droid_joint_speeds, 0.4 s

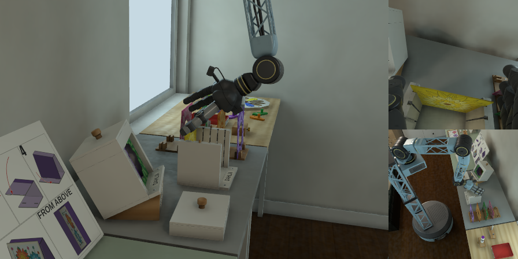R joints 42 78 5 119 -15 -69 69, 595 -316 189, 76 -28 -58, -24 -96 14, 152, tips 0 -95 175, 30 92 177, 0 92 177, -30 94 176. Torso joints 854. Camera 766 1013 533, -13 -95 -27, -99 13 4

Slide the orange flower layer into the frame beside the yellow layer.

[0.23, -0.16, -0.15, 0.06, -0.29, 0.14, 0.12, 0.00, 0.000, 0.000, 0.000, 0.000, 0.000, 0.000, 0.000, 0.000, 0.000, 0.000, 0.000, 0.000, 0.000]
